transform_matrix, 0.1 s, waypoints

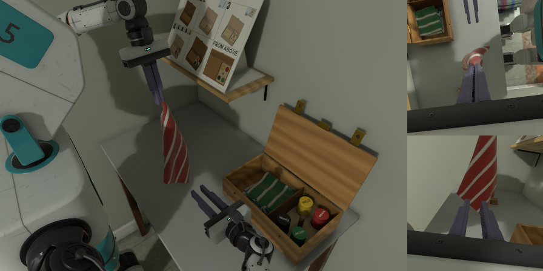R 406 -78 147, -1 99 -11, 100 1 0, 23. L 414 117 386, 0 -26 -97, -100 -1 0, 2. Base. Camera 143 -538 818, 41 65 -64, 82 -58 -5
right matrix: 0.000 1.000 -0.008 0.406 0.108 0.008 0.994 -0.078 0.994 -0.001 -0.108 0.147; gripper: 0.023
left matrix: 0.006 -1.000 0.001 0.414 -0.966 -0.006 -0.258 0.117 0.258 0.001 -0.966 0.386; gripper: 0.002
base: 0.000 0.000 0.000

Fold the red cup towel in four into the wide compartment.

right matrix: 0.005 1.000 0.000 0.406 0.115 -0.001 0.993 -0.078 0.993 -0.005 -0.115 0.147
left matrix: 0.005 -1.000 0.000 0.414 -0.966 -0.005 -0.259 0.117 0.259 0.001 -0.966 0.386; gripper: 0.000
